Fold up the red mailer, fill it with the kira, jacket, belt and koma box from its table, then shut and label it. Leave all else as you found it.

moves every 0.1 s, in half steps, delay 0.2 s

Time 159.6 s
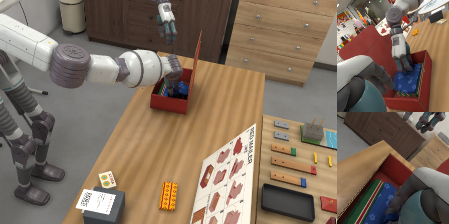C542 R520743563512599504519494598008t522540653i530567653m506570653e427654473 L510709632507598484461517590085t522495653i530390655m506390654e399659715

R499508494t502516496i499491497m500496499
R500506493t501505499i500497499m500499500
R500504493t500499500i501500500m500501500
Ri500501500
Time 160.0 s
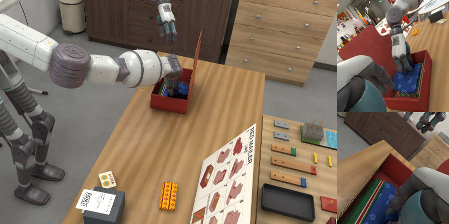C542 R520743563512599503519494598008t522540653i530568654m506570653e427654473 L510709632507598484461517590085t522495653i530390655m506390654e400659714

R501502496m500501500
R499500497500500500500t500500499i499500500
Rt501498500i500502500m500503500
Rt500494500i500510500m500509501
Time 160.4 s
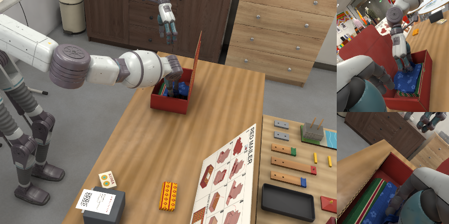C542 R520743562511599503519495598013t522537653i531570654m506571653e427654472 L510709631507598484461517590085t522495653i530390655m506390654e400659715

Rt500489500i500517500m500515501
Rt499490500i500517500
Ri500510501m500511501
R500500500m500507501
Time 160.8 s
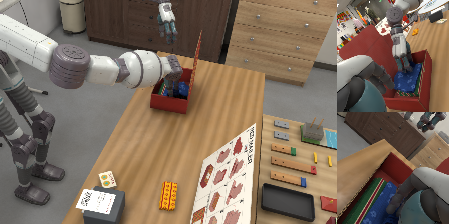C542 R520743561512599503519495598027t522532653i530579654m506580654e427654472 L510709631507598484461517590085t522495653i530390655m506390654e400659715

R500496500t500498500m500507500
R499482497t500495501i499504500m500509501
R495458497502500501500t500492501i499508500m500508500
R487426494504502505500t500490500i500510499m500507500e498456467
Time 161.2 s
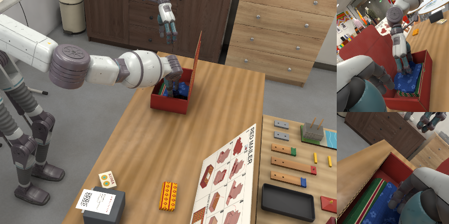C542 R520743561512599503519495598044t521525653i530589655m506591654e427654471 L510709631507598484461517590085t522495653i530390655m506390654e400659715

R481412478507506507500t500489500i500511500m500507500e491446450
R483426437507518507500t500490500i500510500m500507500e476446425
R487458399504530508500t500494500e463456409
R493484376503536507500t500498500e455462406
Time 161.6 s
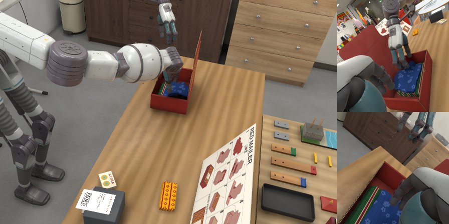C542 R518730560509599505521493598064t521515653i530599654m506601654e426646465 L510709631507598484461518590085t522495653i530390655m506390654e400659715

R499494371502538504500e453464412
R501498372501540503500e453462420
R499500374499540504500e454462430
R498500372499540504500e455462438
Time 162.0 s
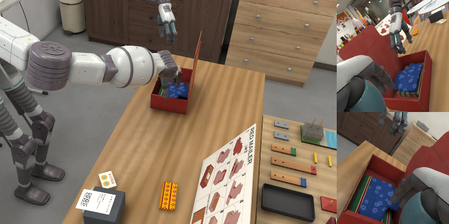C542 R516724537507600506543492590075t521510653i530606655m506605654e418637447 L510709631507598484461517590085t522495653i530390655m506390654e399659714

R501496372499540502500e455458442
R499498374499538502500e457458449
R498504372499538504500e461460454
R501498372499540504500e464458461
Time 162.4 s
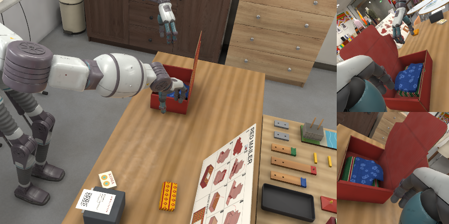C542 R516723511506600504567493574075t521510653i530606655m506605654e408629433 L510709632507598484461518590085t522495653i530390655m506390654e399659715

R499498374498540503500e465460466
R499496374499540502500e467462470
R499500371499540502500e469466474
R501502372498538503500e468486473
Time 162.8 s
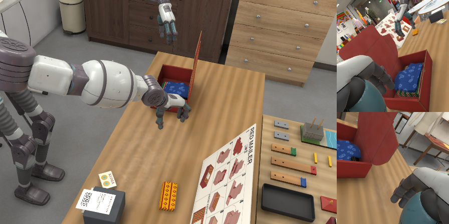C542 R516724485504600502585495552075t521510653i530606655m506605654e401621424 L510709631507598484461518590085t522495653i530390655m506390654e399659715

R502496373498538503500e464500471
R501500372498540503500e469500474
R501500372499540502500e475496480
R502500373499540502500e473512479
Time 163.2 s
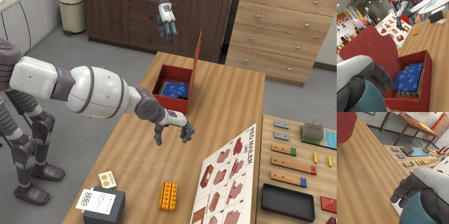C542 R516723459503600501596497527075t521510653i530606655m506605654e394618418 L510709631507598484461517590085t522495653i530390655m506390654e399659714

R500512379498538503500e477526484
R499548400498530503500e493536495
R503564429497522501500e507534507
R500566464e512532511
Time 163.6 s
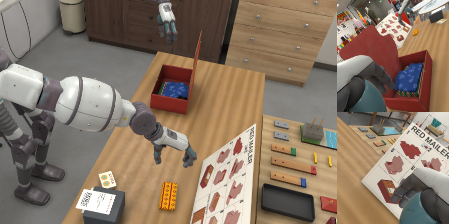C542 R516724433501600501600499499075t521510653i530606655m506605654e388621414 L510710632507598484461517590085t522495653i530390655m506390654e400659715

R501548491
R501524503
hold
hold
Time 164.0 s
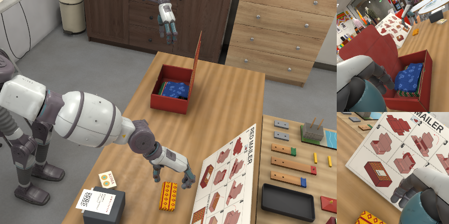C542 R516736423500600500599500490075t521510653i530606655m506605654e390627415 L510709631507598484461517590085t522495653i530390655m506390654e400659714

R500500500500500500500
R500502500
R500506500
R500516500
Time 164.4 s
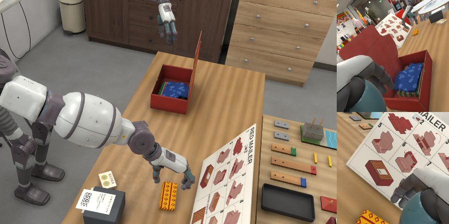C542 R516737423500600500599500490075t521510653i530606655m506605654e390628416 L510709631507598484461517590085t522495653i530390655m506390654e399659714

R500530500500498500500
R500552500
R498564499502498501500
R500564500e516536516
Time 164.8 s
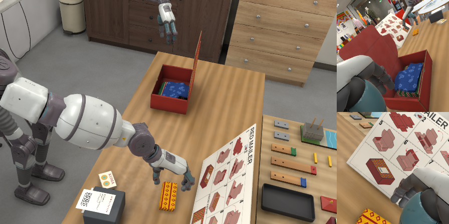C542 R516740423500600500600500490075t521510653i530606655m506605654e391630416 L510709631507598484461517590085t522495653i530390655m506390654e400659714

R501550498500498500500e514526515
R500538500
R499526502
R499516502
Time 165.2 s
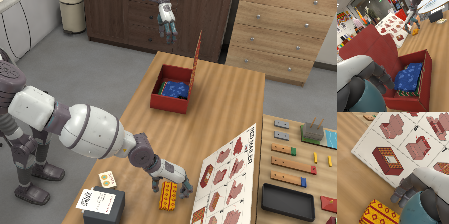C542 R516752423499600500600501491075t521510653i530606655m506605654e393637419 L510710631507599484461517590085t522495653i530390655m506390654e400659715

hold
hold
Rm500501500
Rt500502500i500498500m500498500
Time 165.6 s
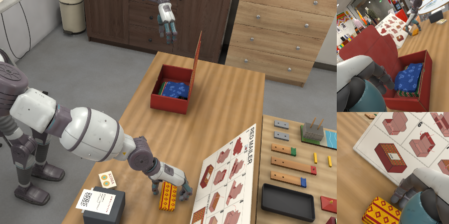C542 R516755423500600500600500492075t521510653i530605655m506605654e394639420 L510709632507598484461517590085t522495653i530390655m506390654e399659715

Rt500505500i500495500m500495500
hold
R498506499m500495500
Rt500504500i500495500m500495500
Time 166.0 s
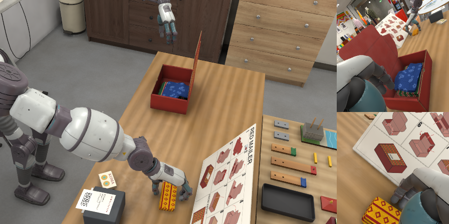C542 R516755423501600500600499492071t521511653i530604655m506603654e394639420 L510709632507598484461517590085t522495653i530390655m506390654e400659714

Rt500504500m500495500
Rt500504500m500495500
Rt500504500i500495500m500495500
Rt500504500m500495500
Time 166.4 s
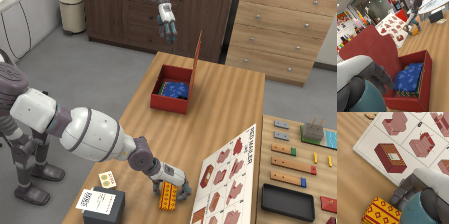C542 R516755423501600500600499492064t521515653i530603655m506597654e394639420 L510709632507598484461517590085t522495653i530390655m506390654e400659715

Rt500504500m500495500
Rt500505500i500495500m500495500
Rm500495500
Rt500500499i500495500m500501500
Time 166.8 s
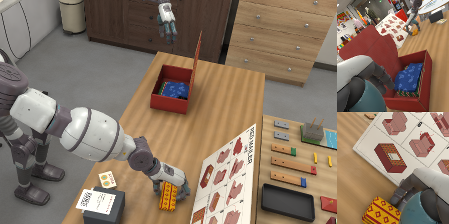C542 R516755423500600500600500492058t521517653i530602655m506591654e394639420 L510709632507598484461517590085t522495653i530390655m506390654e400659715

Ri500495500m500501500
hold
Ri500495500
Rt500500501
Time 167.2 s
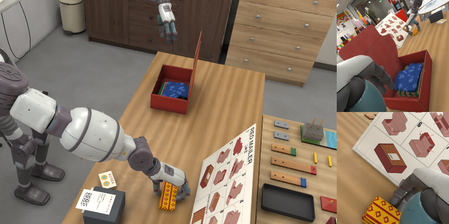C542 R516755423501600500600499492058t521517653i530600655m506591655e394639420 L510709631507598484461517590085t522495653i530390655m506390654e400659715

Ri500495500
Ri500495500
hold
Ri500495500
Ri500495500
hold
Ri500494500
hold
Ri500494500
Ri500493500
hold
Ri500492499
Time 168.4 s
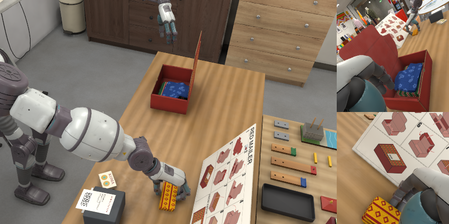C542 R516754423501600500600499492055t521517654i529595655m506591655e394639420 L510709632507598484461517590085t522495653i530390655m506390654e400659715

Ri500492499
Ri500492499
Rt500505499i500497499m500499499
Rt501509499i500495499m500498499
Rt501510499
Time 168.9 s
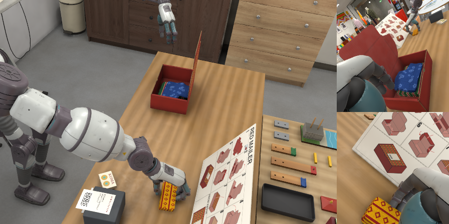C542 R516754423501600500600499492053t521516654i529590655m506591655e394639420 L510709631507598484461517590085t522495653i530390655m506390654e400659715

Ri500494499m500498500
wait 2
R497490501
R497468501
R501426498e485452483
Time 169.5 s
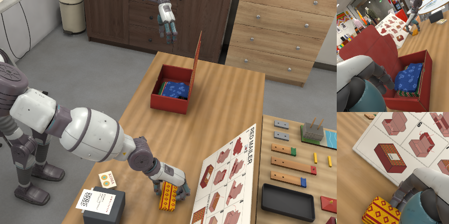C542 R516755423501600500600499492051t521519653i529591655m506590654e394639420 L510709631507598484461517590085t522495653i530390655m506390654e400659715

R501396503e481434478
R501380520e480426479
R499390543e486432485
R506418579500502500500e503444499
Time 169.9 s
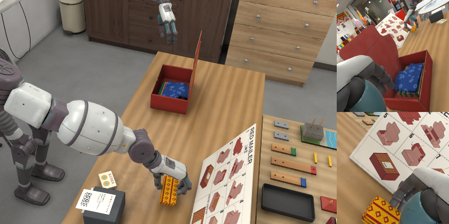C542 R516742423500600500600500492051t521519653i530590655m506590654e391631417 L511709631507598484461517590085t522495653i530390655m506390654e400659715

R506458611e520464514
R509488632501504503500e534484525
R510494633e539492532
R509500635500502500500e543496537
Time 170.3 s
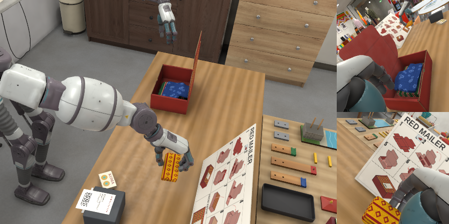C542 R516725438500600500600500491051t521519653i530590655m506590654e391620416 L510709631507598484461517590085t522495653i530390655m506390654e399659714

R508500634500502500500e546502539
R508500634500502500500e548504543
R508502634500502500500e549506548
R509500632500502500500e553506553
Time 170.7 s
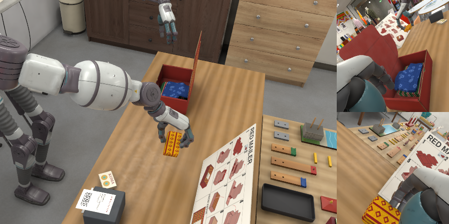C542 R518724465500600500599500489051t521519653i530590655m506590654e399618423 L510709631507598484461517590085t522495653i530390655m506390654e400659714

R509500632500502500500e554506559
R506504633500502500500e555510565
R509496635501502498500e555508569
R508496634500504500500e554508573
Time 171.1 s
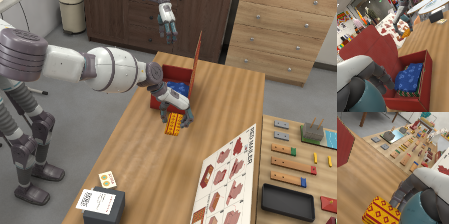C542 R520725492499600500599501487051t521519653i530590655m506590654e410620434 L510710631507599484461517590085t522495653i530390655m506390654e400659714

R506506633e555514579
R509500632500502500500e552512584
R510498633501502498500e548510589
R508500634e546512595
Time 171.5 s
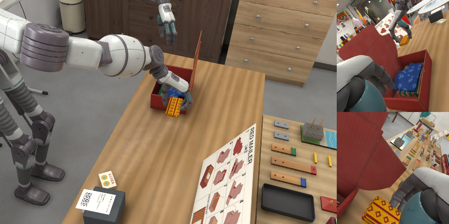C542 R521725519499600500599501485051t521519653i529590655m506590654e421622449 L510710631507599484461517590085t522495653i530390655m506390654e400659715

R508500634500502500500e544514598
R507500635498502499500e541516603
R507500635498502499500e536516607
R508500634498502499500e531516611
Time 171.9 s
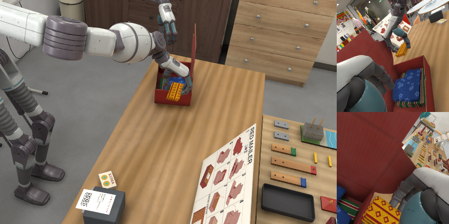C542 R523724546499600501598501483051t521519653i530590655m505590654e430624467 L510709631507599484461517590085t522495653i530390655m506390654e400659714

R508502629
R506530618501502498500e514568597
R507558597501502498500e498612577
R503584556m500497499e483638549
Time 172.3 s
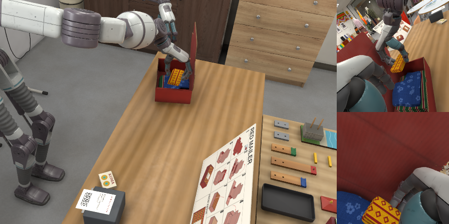C542 R524725573499600500598501481051t521519653i530590655m506590654e436628490 L510709632507599484461517590085t522495653i530390655m506390654e400659714

R502590518e473634522
R502576497e471608507
R499554494e478578504
R499526497e487540501
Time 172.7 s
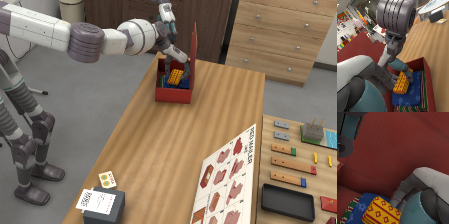C542 R525739587499600500598501480051t521519653i530590655m506590654e434652502 L510709632507598484461517590085t522495653i530390655m506390654e400659714

hold
hold
hold
R499518502
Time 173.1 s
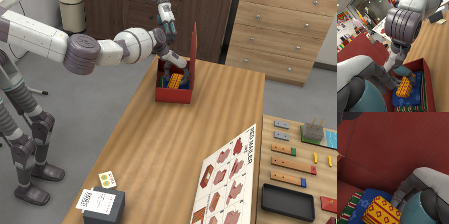C542 R525744586501600500598499480051t521518653i529589654m506589654e431661502 L510709631507598484461517590085t522495653i530390655m506390654e400659714

R502502501500500500500
hold
hold
hold
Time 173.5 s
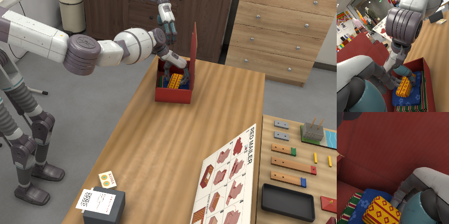C542 R525744586502600500598498479051t521518653i529589654m506589654e431661501 L510709631507598484461517590085t522495653i530390655m506390654e400659714

hold
R502500501500500500500
hold
hold
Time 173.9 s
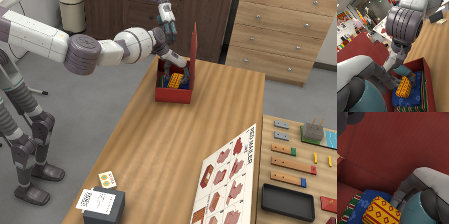C542 R525743587503600500598498479050t521518653i529589654m506589654e431661502 L510709631507598484461517590085t522495653i530390655m506390654e399659715

R501504496
hold
R500500500500500500500
hold
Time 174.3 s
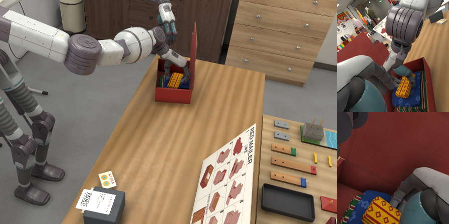C542 R526743587503600500598497479051t521518653i529589654m506589654e431661502 L510709631507598484461517590085t522495653i530390655m506390654e400659715

hold
hold
Rm500499500
Rt500504500i500497500
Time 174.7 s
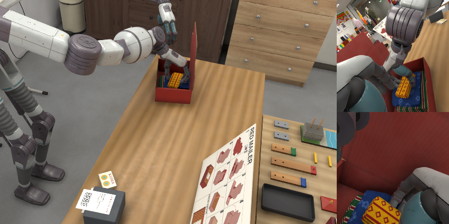C542 R526743587503600500598497479051t521518653i529589654m506589654e431661502 L510709631507598484461517590085t522495653i530390655m506390654e399659715

Rt500499500i499500500m500500499
Ri500501500m500501500
Rt500499500
Ri500501500m500502500
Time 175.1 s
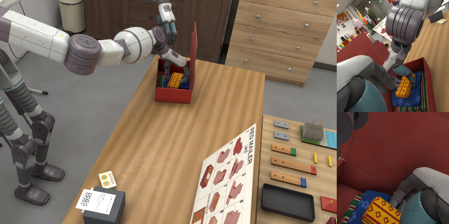C542 R526743587503600500598497479052t521517653i529590655m506589654e431661502 L510709631507598484461517590085t522495653i530390655m506390654e399659715

Rt500499500i500502500m500502500
Rt500495500i500507500m500506500
Ri500511500m500510501
Rt500497500
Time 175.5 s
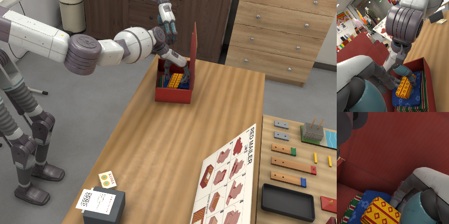C542 R526743587503600500598497479055t521516653i529591654m506591654e431661502 L510709631507598484461517590085t522495653i530390655m506390654e399659715

Rt500501500m500508500
Ri501501500
Rt500502500m500504500
Rm500503500
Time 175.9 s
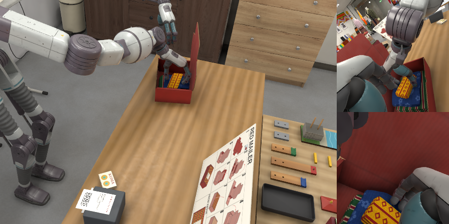C542 R526743587503600500598497479068t521512653i529602654m506600655e431661502 L510709631507598484461517590085t522495653i530390655m506390654e399659715

hold
hold
R497496493500496510500t500499500i500502500m501503500e497508498
R492486487500494514500e493514488
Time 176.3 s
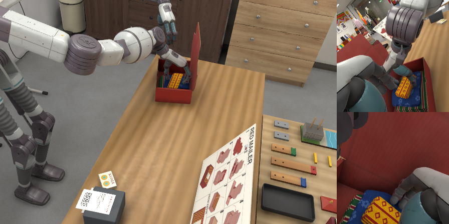C542 R526743587503600500598497479068t521514653i530602655m506603654e431661502 L510709631507598484461517590085t522495653i530390655m506390654e399659715

R492448480
R489416473501496503500m500501500
R477418438500492500500m499498500
R457456400499488502500e481478373
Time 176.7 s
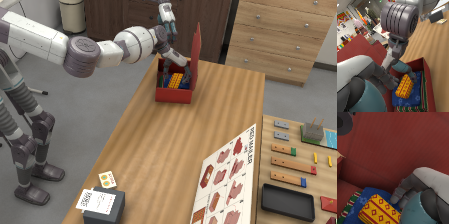C542 R524739585497600500598503481070t521513653i530603655m506606654e430662499 L510710632507598484461517590085t522495653i530390655m506390654e399659714

R447486376501486503500e464488354
R445494372502486501500m500499500e453488356
R445496372502486501500e444488362
R443498374501486503500e438488368
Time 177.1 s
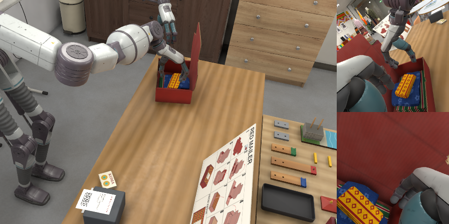C542 R517728568497600499599503488070t521513653i530603655m506604654e427657476 L510710632507598484461518590085t522495653i530390655m506390654e399659715

R445498375501484503500e431486375
R443498374501484503500e424482380
R445498372501486503500e418480386
R443500371501486503500e412478391
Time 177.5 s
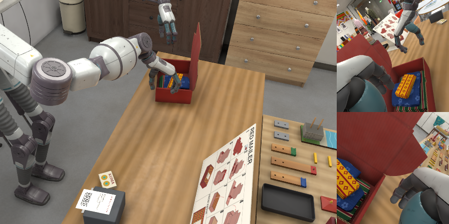C542 R506727543498600500600502499070t521513653i530603655m506604654e415655449 L510710631507598484461518590085t522495653i530390655m506390654e399659715

R445498372501486503500e408476398
R443496374502484501500e403472404
R442500376501484503500e400472412
R443498374501486503500e400468419
